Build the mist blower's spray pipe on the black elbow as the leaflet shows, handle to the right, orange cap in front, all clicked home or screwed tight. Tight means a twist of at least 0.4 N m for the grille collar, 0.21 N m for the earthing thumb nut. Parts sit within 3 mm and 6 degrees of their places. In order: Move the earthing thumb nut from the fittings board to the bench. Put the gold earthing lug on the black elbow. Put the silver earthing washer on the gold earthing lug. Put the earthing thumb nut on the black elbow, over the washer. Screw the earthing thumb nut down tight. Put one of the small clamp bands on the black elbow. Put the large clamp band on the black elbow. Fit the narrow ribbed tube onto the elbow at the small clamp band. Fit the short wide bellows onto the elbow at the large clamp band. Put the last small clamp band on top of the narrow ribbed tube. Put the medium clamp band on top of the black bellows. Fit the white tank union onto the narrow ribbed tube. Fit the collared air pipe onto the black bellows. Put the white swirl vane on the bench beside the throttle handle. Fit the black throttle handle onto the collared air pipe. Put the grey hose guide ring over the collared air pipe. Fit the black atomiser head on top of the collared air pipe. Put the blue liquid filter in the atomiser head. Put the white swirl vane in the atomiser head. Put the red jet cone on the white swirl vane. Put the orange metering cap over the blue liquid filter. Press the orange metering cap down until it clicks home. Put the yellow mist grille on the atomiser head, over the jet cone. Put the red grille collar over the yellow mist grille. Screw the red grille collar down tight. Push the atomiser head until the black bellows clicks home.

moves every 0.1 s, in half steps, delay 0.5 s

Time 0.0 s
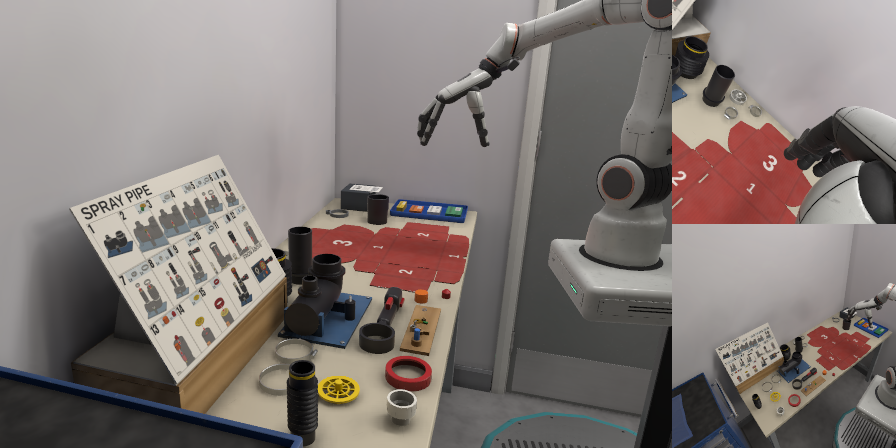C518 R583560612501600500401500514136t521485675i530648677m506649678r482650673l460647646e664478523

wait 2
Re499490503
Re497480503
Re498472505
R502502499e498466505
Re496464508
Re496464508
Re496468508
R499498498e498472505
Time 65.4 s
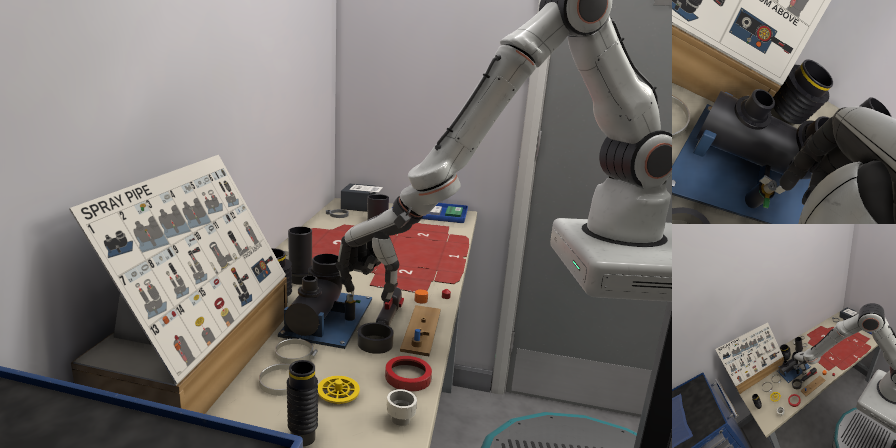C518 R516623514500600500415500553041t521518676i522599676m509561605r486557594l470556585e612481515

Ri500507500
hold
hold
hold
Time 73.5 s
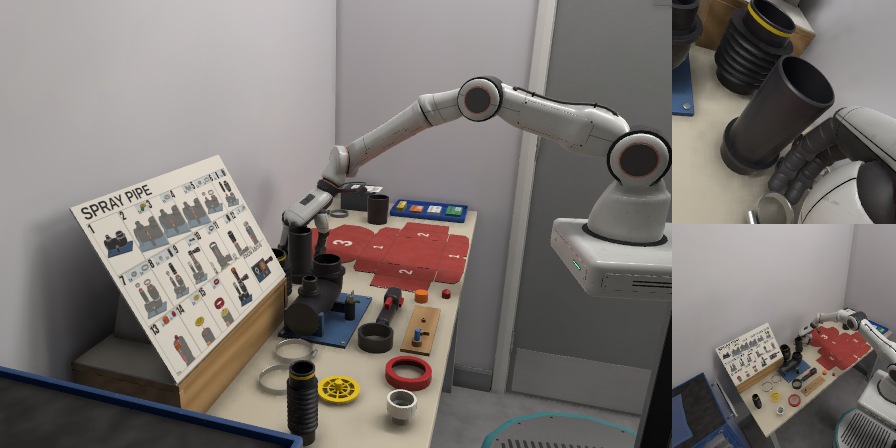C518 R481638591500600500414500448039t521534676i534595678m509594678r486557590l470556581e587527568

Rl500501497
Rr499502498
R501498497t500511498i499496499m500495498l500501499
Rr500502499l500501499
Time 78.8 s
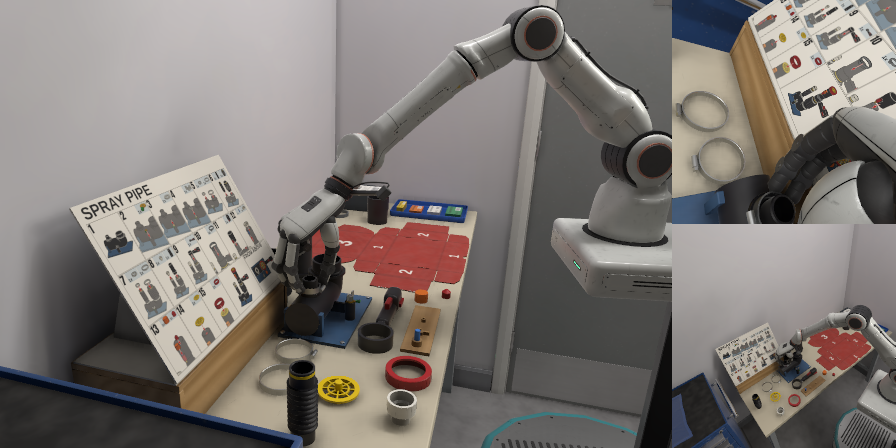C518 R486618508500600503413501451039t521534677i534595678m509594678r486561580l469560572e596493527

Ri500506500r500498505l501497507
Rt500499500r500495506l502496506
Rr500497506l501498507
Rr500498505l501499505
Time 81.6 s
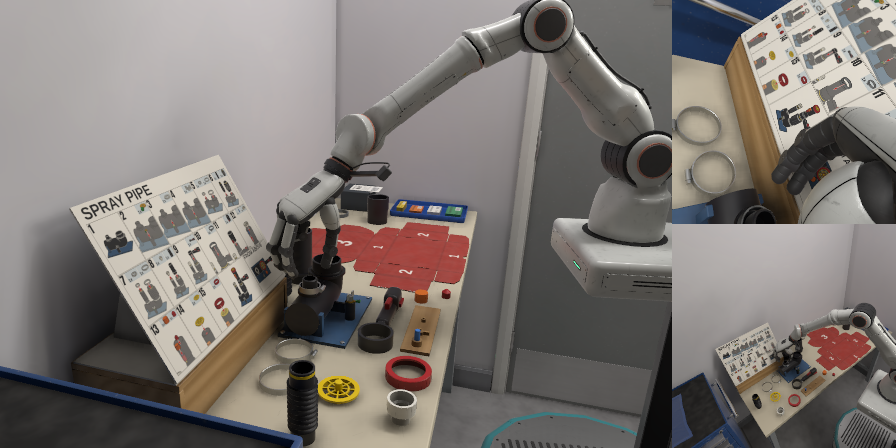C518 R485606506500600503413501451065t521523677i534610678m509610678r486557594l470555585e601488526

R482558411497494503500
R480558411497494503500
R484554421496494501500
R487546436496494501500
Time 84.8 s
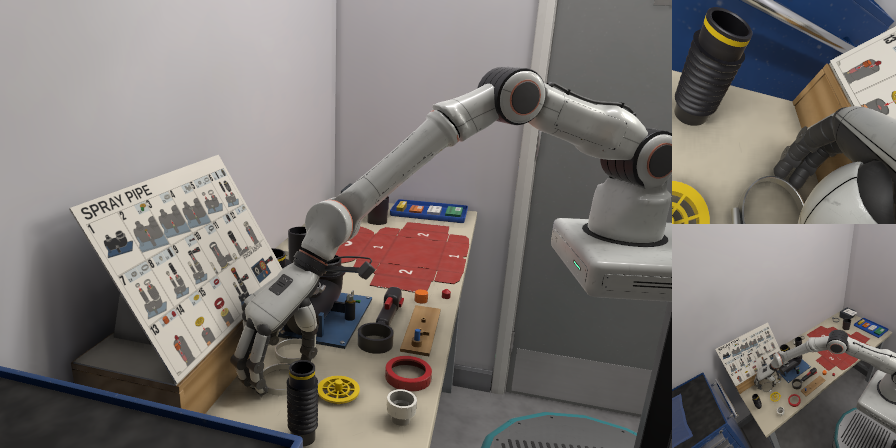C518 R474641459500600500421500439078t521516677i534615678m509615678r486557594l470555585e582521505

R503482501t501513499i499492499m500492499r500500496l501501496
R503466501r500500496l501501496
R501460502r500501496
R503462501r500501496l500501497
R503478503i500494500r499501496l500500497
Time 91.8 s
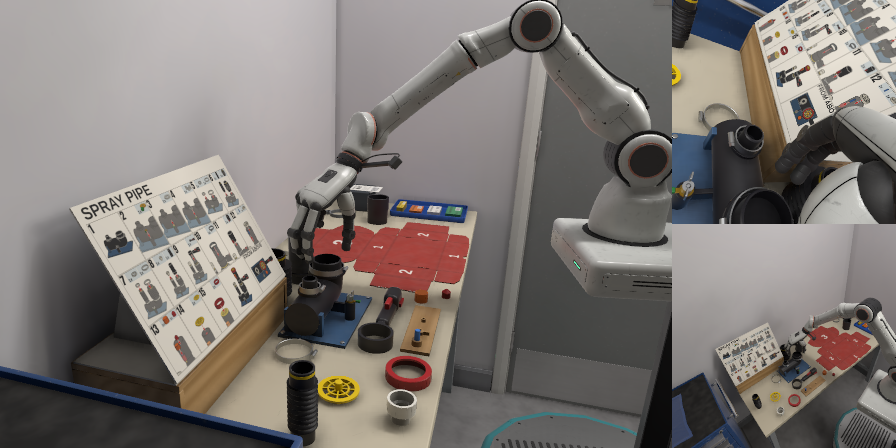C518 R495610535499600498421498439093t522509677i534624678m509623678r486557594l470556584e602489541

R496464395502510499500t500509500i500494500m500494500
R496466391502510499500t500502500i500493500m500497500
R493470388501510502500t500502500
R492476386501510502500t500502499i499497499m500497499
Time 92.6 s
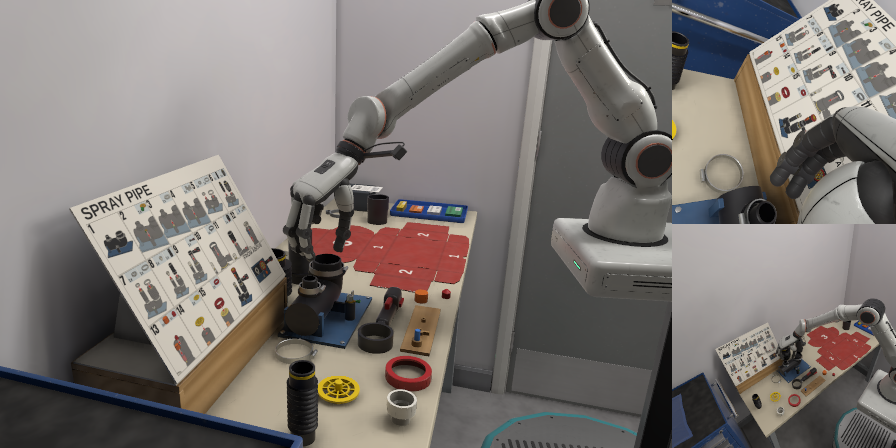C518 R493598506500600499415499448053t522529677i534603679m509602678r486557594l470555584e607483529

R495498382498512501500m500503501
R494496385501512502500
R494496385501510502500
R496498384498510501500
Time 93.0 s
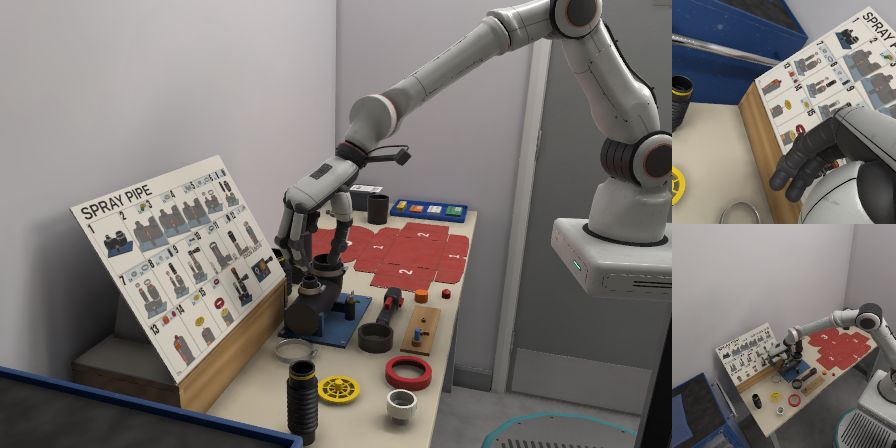C518 R491595481500600500411500454041t522535676i534598678m509598677r486558593l470555584e608483518

R496498384498510501500
R494498391498510501500
R495498404499508503500
R498506430499506503500
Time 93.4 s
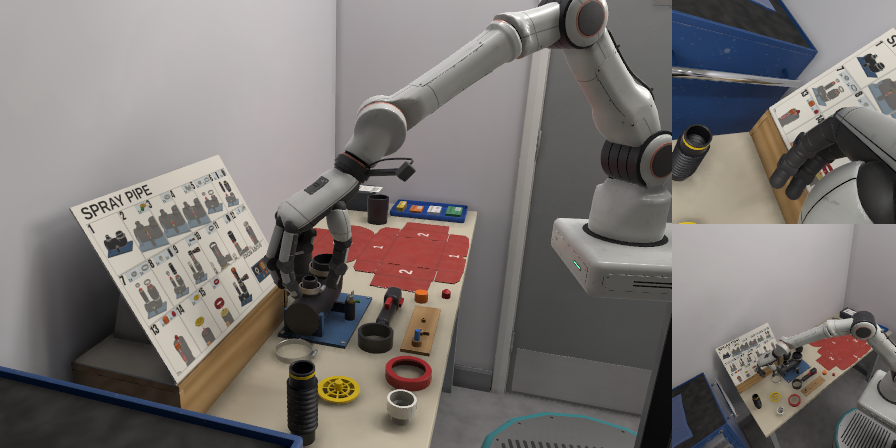C518 R489595455500600501408500462047t521532677i533601678m509601678r486557593l469556584e606487507

R501518461
R501522485498502501500
hold
hold
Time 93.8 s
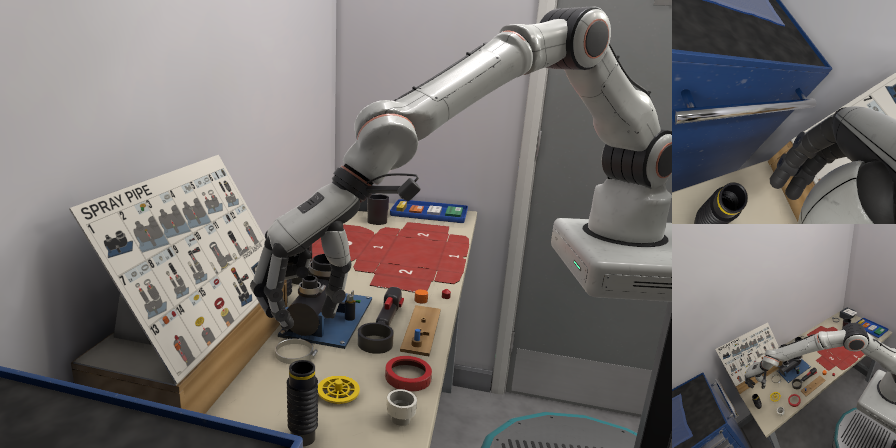C518 R487595431501600500405501469048t521532677i533601678m509601678r486557593l469556584e602495494

hold
hold
hold
hold
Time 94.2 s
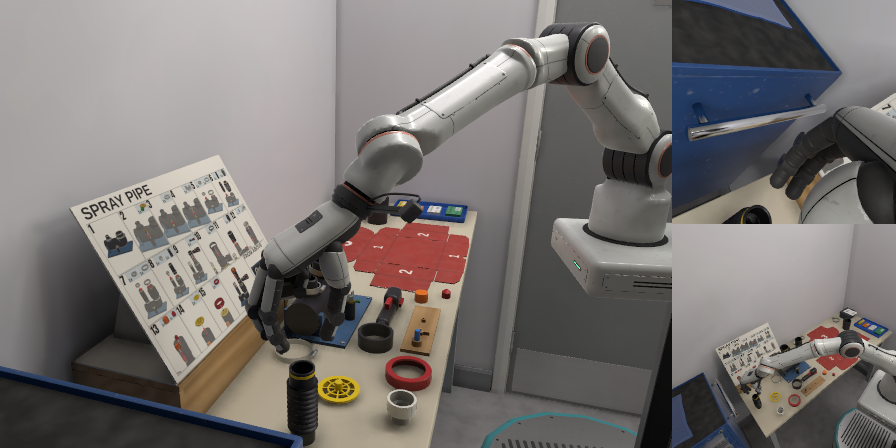C518 R486599422500600500404500472048t521532677i533601678m509601678r486558593l469556584e600502488

R501496504
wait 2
R503498503
hold
R503498501500502500500
R503502501500512500500
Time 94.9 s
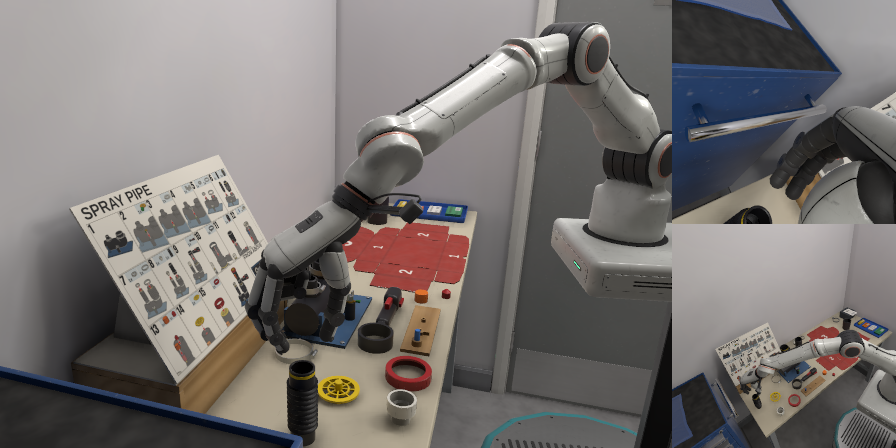C518 R486599422500600500404500471048t521532677i533601678m509601678r486558593l469556584e600502488

R503508501500524500500
R503514501502538499500
R501518502502548499500
R500522500501548502500
R501524502501544502500
R503534501503532501500
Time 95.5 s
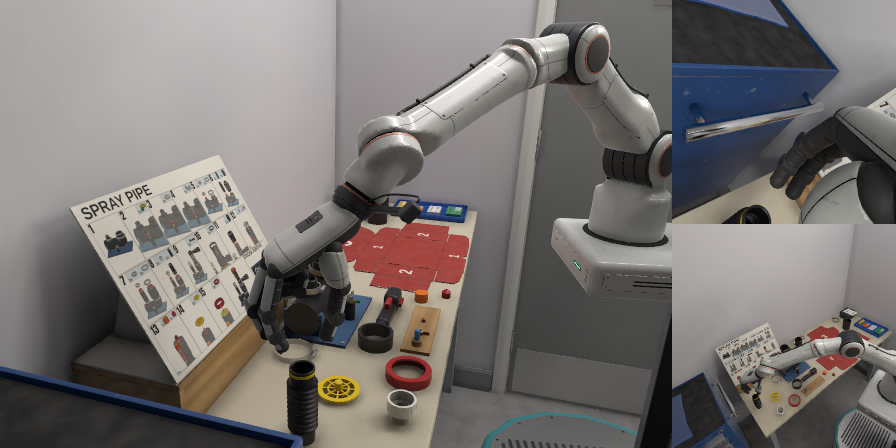C518 R486600423500600500403500475048t521532677i533601678m509601678r486558593l469556584e600502488

R503542501503516501500
R503542501502506499500
R503534501500502500500
R503518501
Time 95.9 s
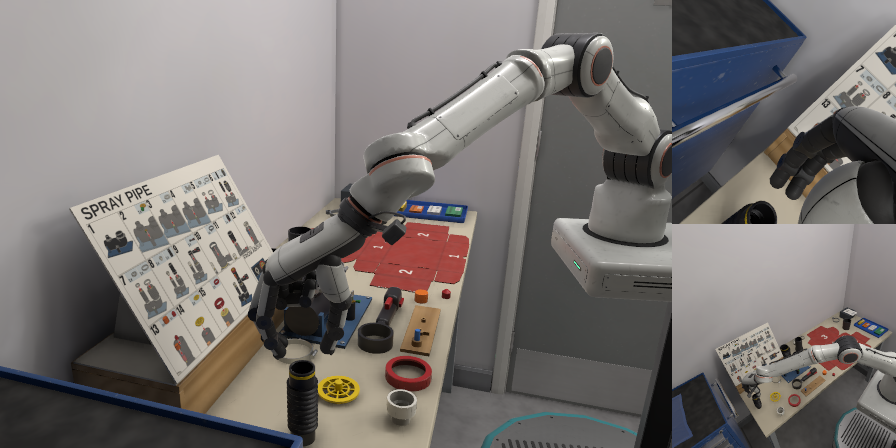C518 R486604423500600499400500507048t521532677i533601678m509601678r486558593l469556584e600507483

hold
hold
Rt500505500i500497500m500497500
Rt500507500i500494500m500494500
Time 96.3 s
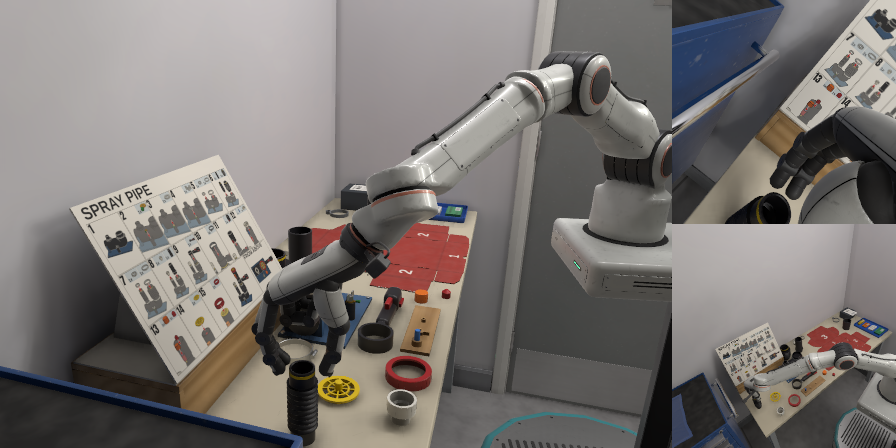C518 R486612423500600500403500523048t521532677i533601678m509601678r486558593l469556584e598514479

Rt500507500
Rt500506500i500494500m500494500
Rt500505500i500494500m500494500
Rt500502499i500499499m500499499
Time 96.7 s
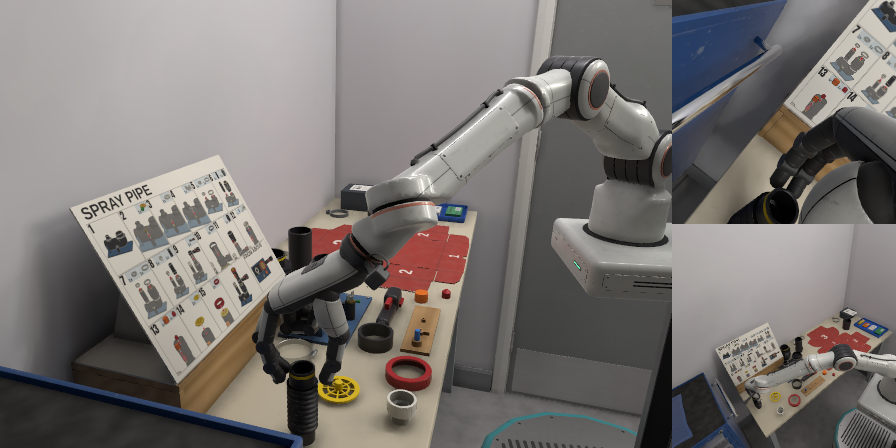C518 R486615423500600500403500523048t521532677i533601678m509601678r486558593l469556584e598515478

Rt502518495i499493498m500493497r500500498l501500499
Rt504534488i498486495m499486493r500500496l501501496
Rt505544482i497478493m499479491r500500496
Rt504542483r500500496l501501496
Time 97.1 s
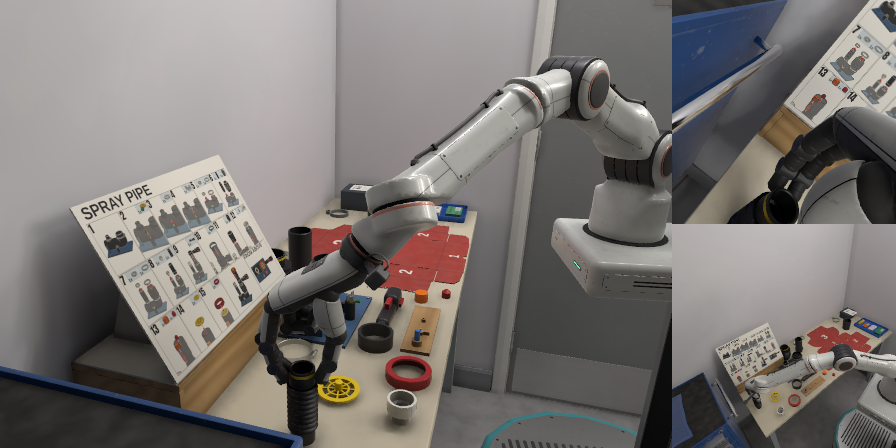C518 R486615423500600500403500523034t521539677i534594678m509594679r486558593l469556584e598515478

R503494501i497477493r500500496l501501497
R503482501t503535487i497480494m499482493r500500496l501501497
R503466501t503529490i498484495m500485494r500501496l500501497
R501458502r500501496l500501497
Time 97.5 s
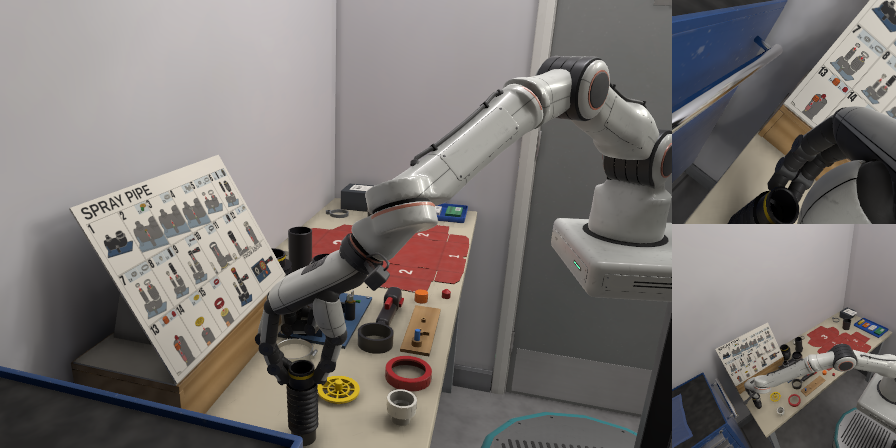C518 R486615423500600500403500523030t522542676i534594678m509593678r486558591l470556582e598515478

R501462502r499501496l500501497
R503478503
R503490503r499501497l500501497
hold
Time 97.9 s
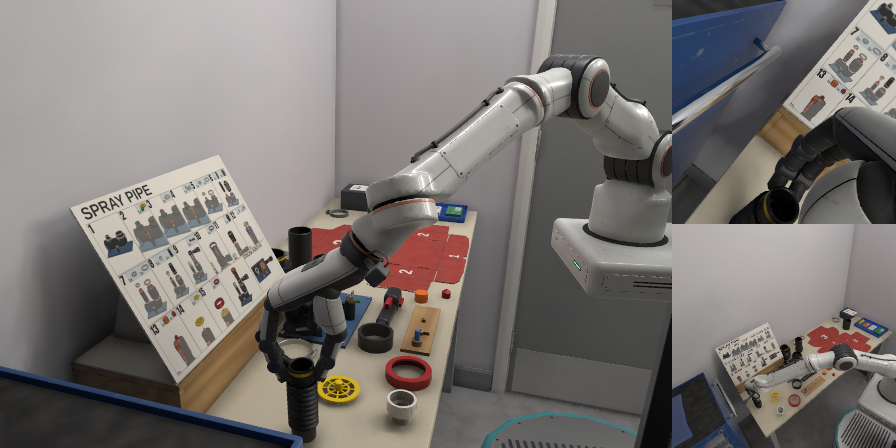C518 R486613423500600500403500523030t521543676i534594678m508593677r486558586l470558577e598515478

hold
R503482514r500502499
R503466531500502500500
R502454557500504500500t503531489i497483495m499484494
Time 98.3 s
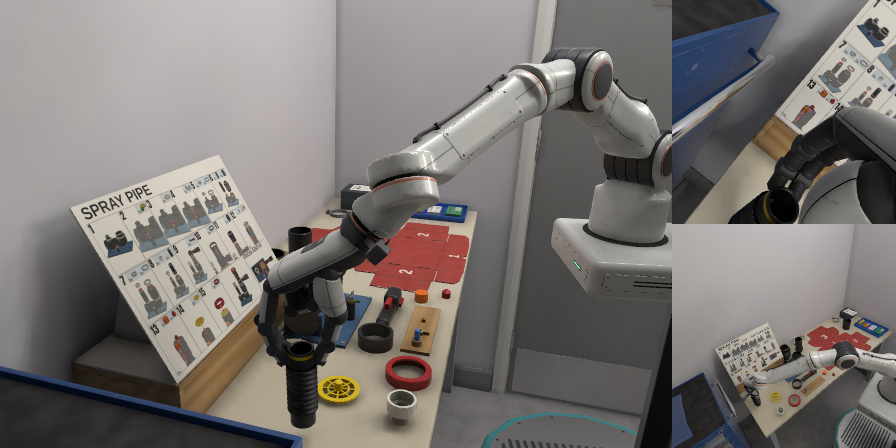C518 R486607423500600500403500523030t521542676i534594678m509593677r486559582l469559574e599512479

R502456582500506500500t503531490
R503454601500506500500t503529490i497484495m499485494
R504454609500506500500t503531489i498483495m499484494
R503458614500506500500t504536487i498481494m499482493
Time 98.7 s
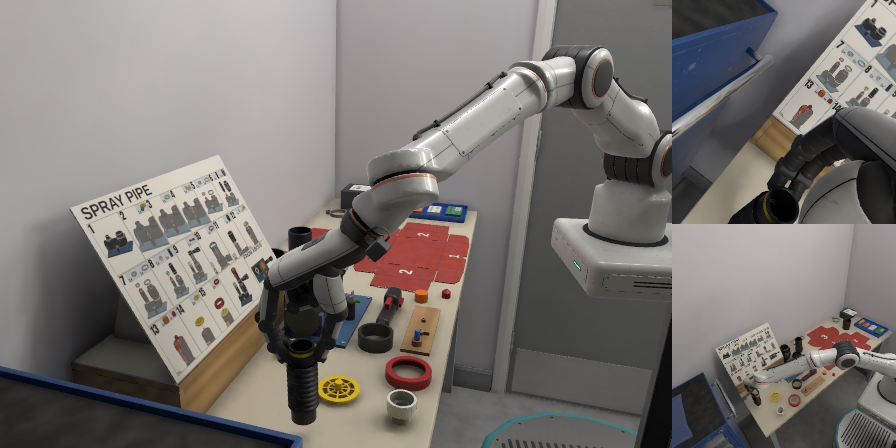C518 R486605424500600500403500523030t521542676i534594678m509593677r486560579l469560572e599511480

R504462616500508500500t505540485i497478493m499480492
R504464616500508500500t505542484i496477493
R504466616502506499500
R503466618502506499500m500480492
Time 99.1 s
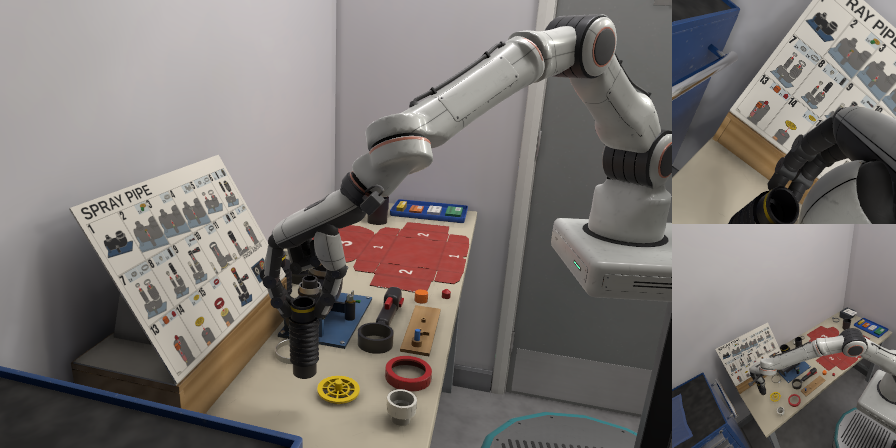C518 R486595443499600500404499527030t521542676i533594678m509593677r486561579l469560572e603499489

R503466614500508500500
R504466616501508502500
R503468614503506501500
R504476603502506499500
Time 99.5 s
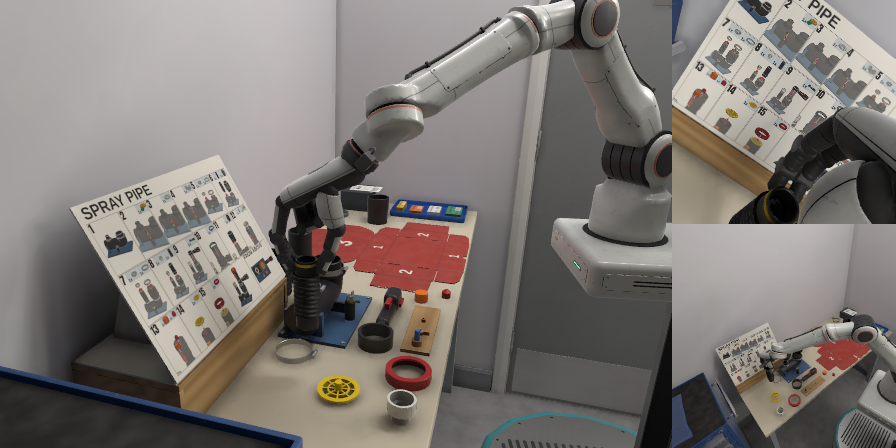C518 R487588468499600499405499532029t521543676i533594678m508593677r486561579l469560572e608487501

R502488589500506500500
R503510554
R502526523
R501522504
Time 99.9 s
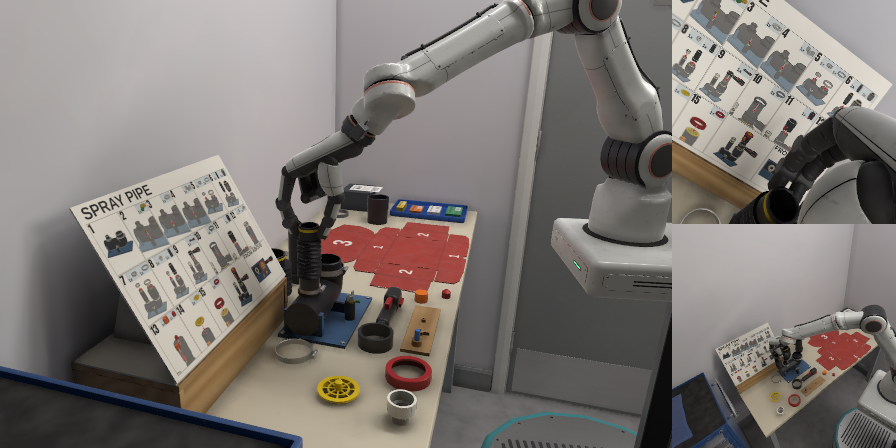C518 R487581493498600499407498537029t521543676i533594678m508593677r486561579l469560572e613480512

Rt504539485i497478493m500481492
Rt503532489i498482494m500485494r499501499
Rt502529490i498483495m500486495
R503500501
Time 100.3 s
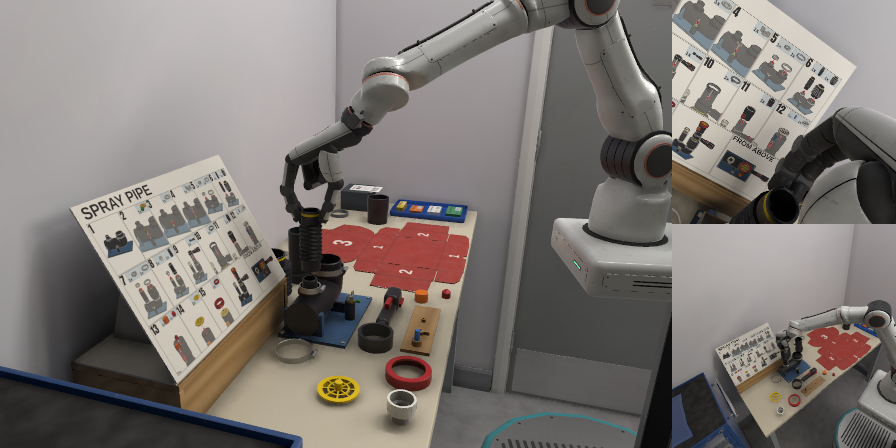C518 R487581508498600498408499539029t521543676i533594678m508593677r486561579l469560572e616477518

R501508504
R498520507
R498530507499500503500
R501532504
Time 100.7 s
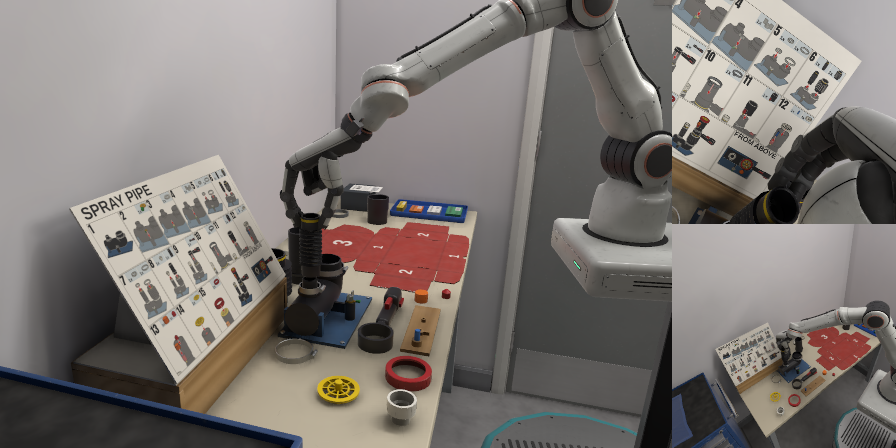C518 R487583509498600499408499539030t521542676i534594678m508593678r485561579l469560572e615478518

R503520501
hold
hold
hold
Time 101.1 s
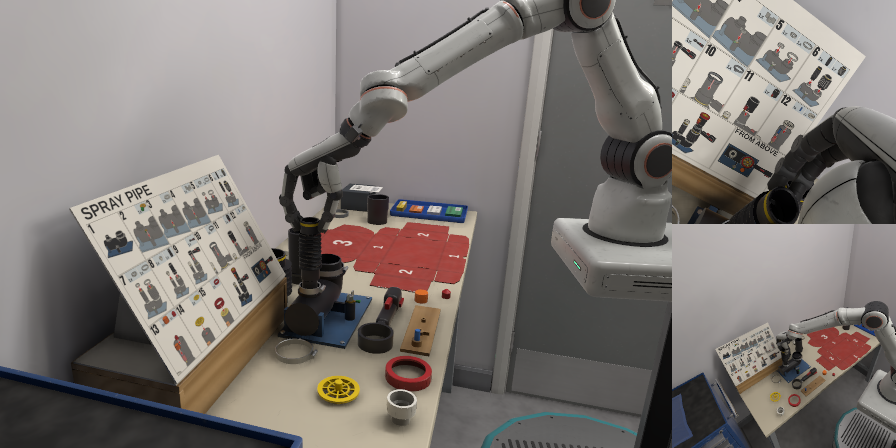C518 R487586509498600499408498539030t521542676i534594678m508593678r485561579l469560572e614479518

R503506501
R503514501
R503518503
R505524502t504531490i497482495m500485494
R505530502t504535487i497480493m500483493
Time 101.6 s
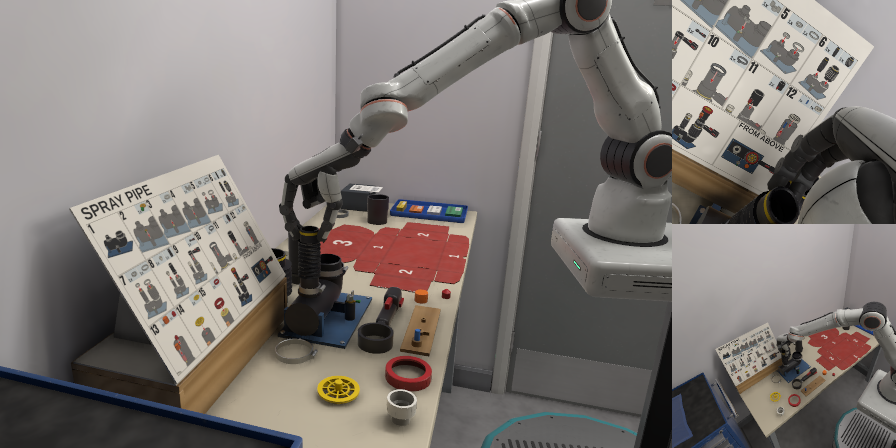C518 R487590509497600499408498539030t521542676i534594678m508593678r485561579l469560572e612480518

R505538502t505540484m500481492
R506546504t505542483i497479493m499480492
R506550504
R506552504501502496500
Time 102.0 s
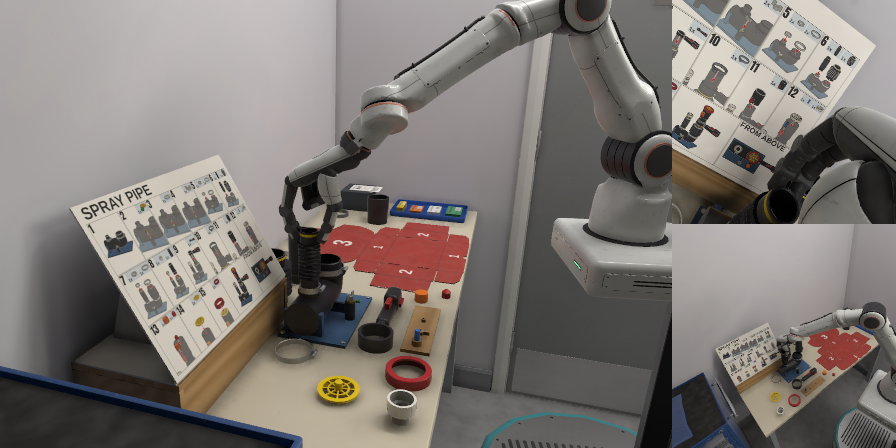C518 R486591509496600499408497539030t521542676i534593678m508593677r485561579l469560572e611480517

hold
hold
R506540504
R503530503
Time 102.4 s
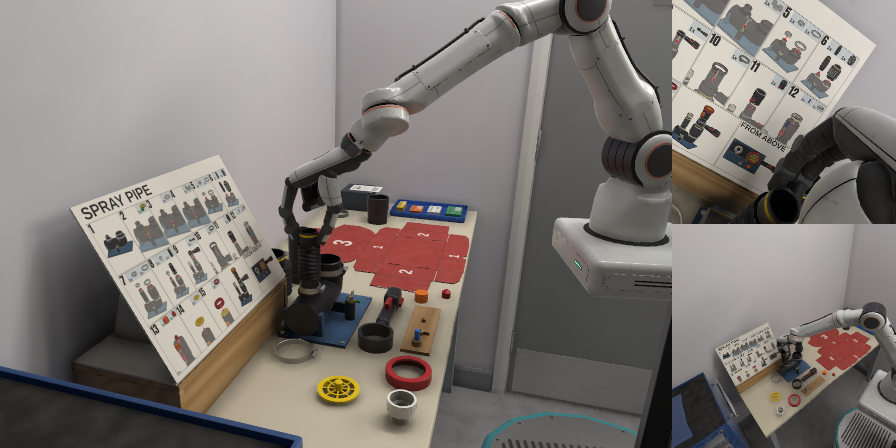C518 R486592509495600499408496539029t520542676i533593677m508592676r485561579l469560572e611481517

R503520503
R503510503
R503504503
R503498503
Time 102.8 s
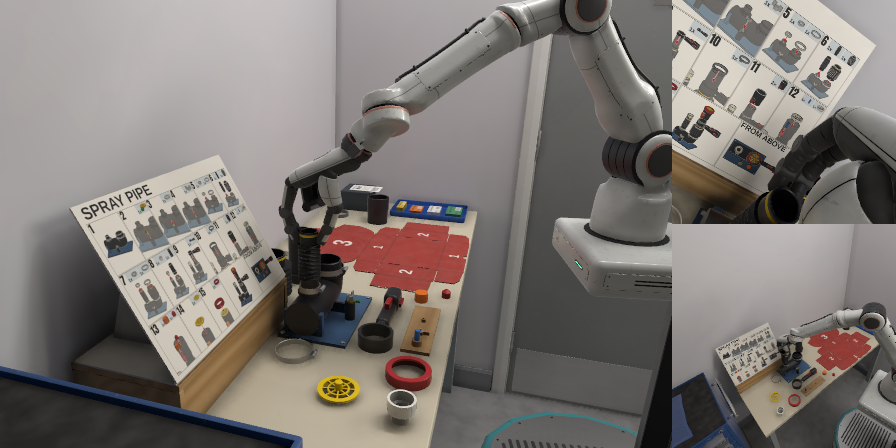C518 R486592509495600499408496539029t520542675i533593677m508592676r485561579l469560572e611481517

R503496503
R503494503
Rt505537487i498482495m500484494
Rt505534488i498483495m501485494
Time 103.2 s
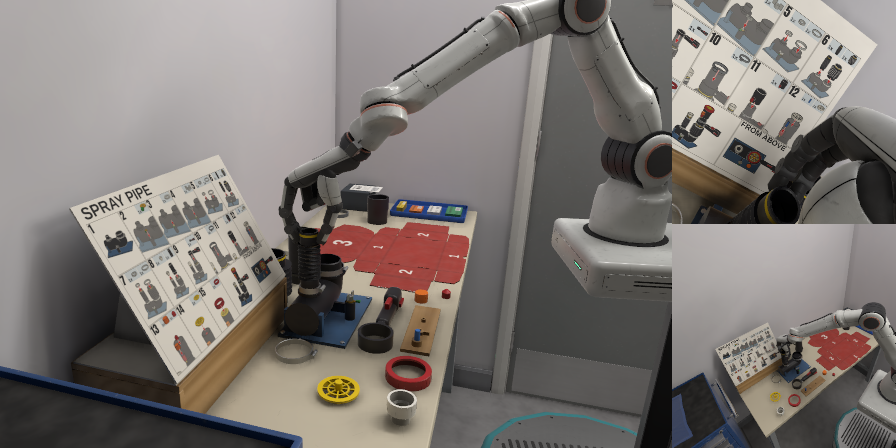C518 R486592509497600499408497540029t520542676i533593677m508592677r485561579l469560572e611481517

R501494504t505538486i497481494m500483493
Rt505542483i497479493m500480492
hold
R501502504
R501508502
R503510501
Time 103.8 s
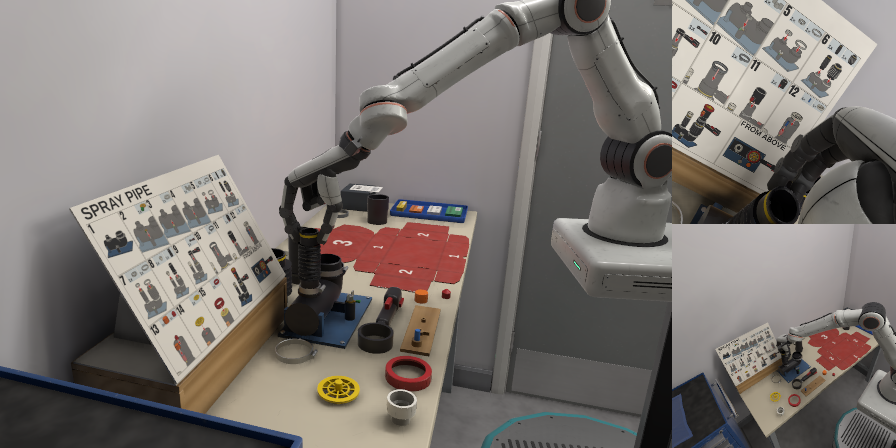C518 R486591509497600499408498540029t521542676i534593678m508592677r485561579l469560572e611480517

hold
hold
Rt502522493i498489497m500490496
Rt500499500i500499500m500499500l500500501
Ri500501500m500501500l500500501
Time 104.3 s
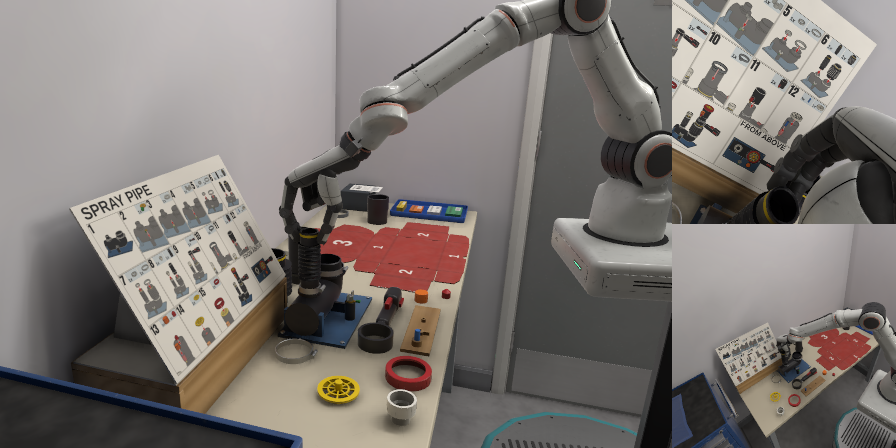C518 R486591509497600499408497540029t521542676i534593678m509592677r485561579l469560572e611480517

Rt500499500i500502500m500502500l501500500
Ri500503500m500503501l501500500
Rt500499500i500503500m500504501
Rt501493500i500507500m500510502r500498505l501497503
Rt501492500i499505500m500513502l500498504
Rt501494500m500514503r501497510l501497508
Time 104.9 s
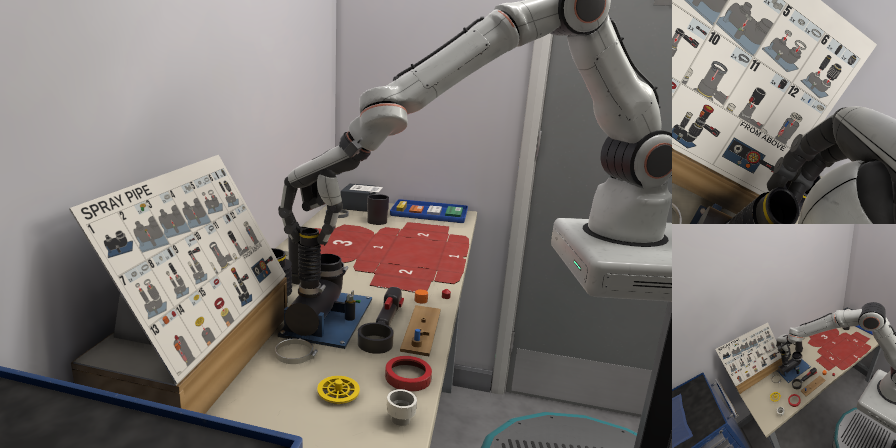C518 R486592509497600499408497540033t520538676i535594678m509592676r485561579l468560572e611481517

Rt500499500m500502500r500500506l501499505
R503488503m500497500r500499503
R503474501r500500503l501500502
R503458501m500498500l501500502
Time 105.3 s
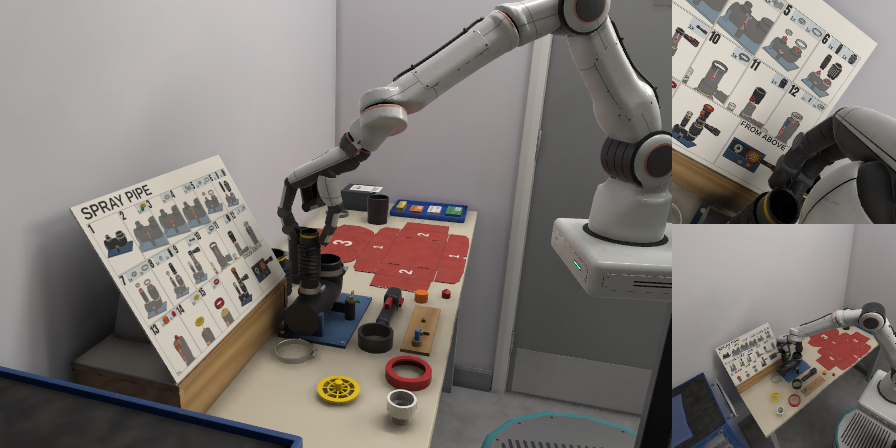C518 R486592509497600499408497540043t521534676i534600678m509597677r485560582l469558574e611481517

R503448501r500500503l501500502
R503448501r500500503l500500503
R501458502
R501474502r500499502
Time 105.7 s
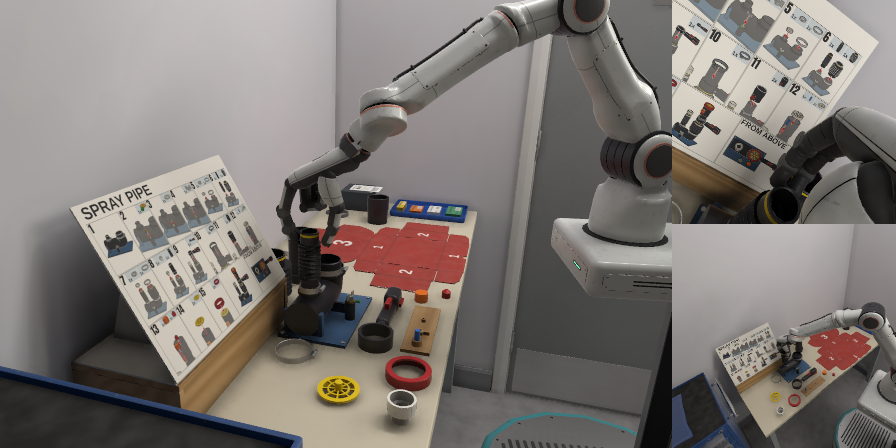C518 R486591509497600499408498540049t521531676i534601678m509603678r486558589l469556580e611481517

R503490501
hold
hold
hold
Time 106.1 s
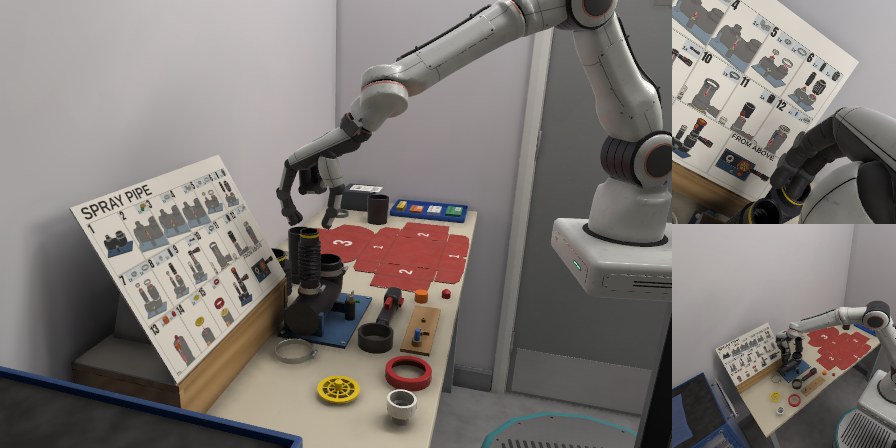C518 R486580509497600499408498540049t521531676i534601678m509602678r486558593l469556584e615478518

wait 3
R494490513t500494500i500507500m500506500
R482480526500502500500t500488500i500513500m500512500
R464484547t500486500i500515500m500514500
R448494568499504498500i500509500
R437502583499506498500
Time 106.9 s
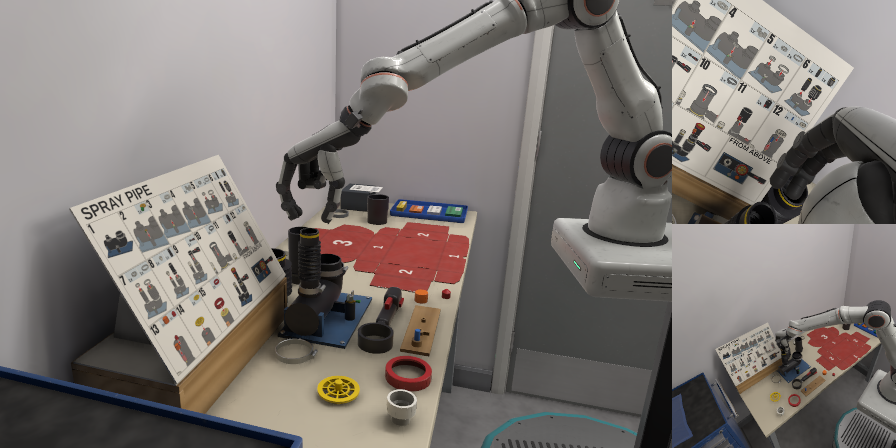C518 R486579509497600499408498540049t521531676i534601678m509602678r486557594l469556584e615478518

R433508586500506500500
R441538579503506501500
R451568565503506501500
R467582544503506501500
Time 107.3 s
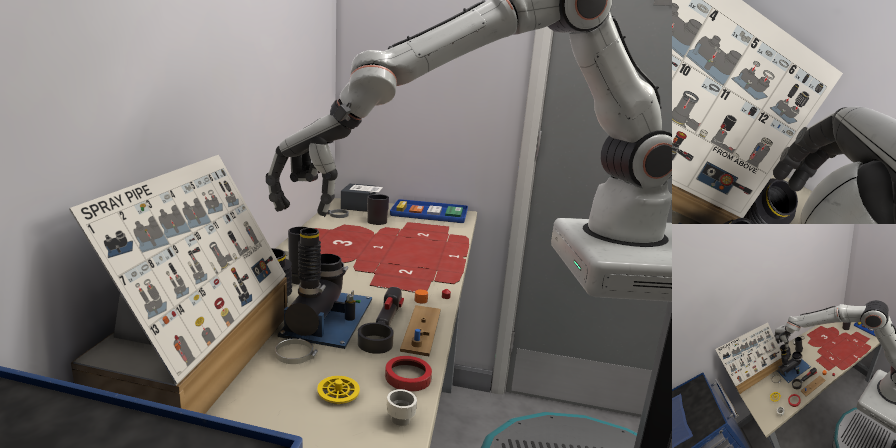C518 R481577516498600499409498541075t521519676i534615678m509615678r486557594l469556584e613479520

R476576532501506502500
R487558517
R495544510
R501522502
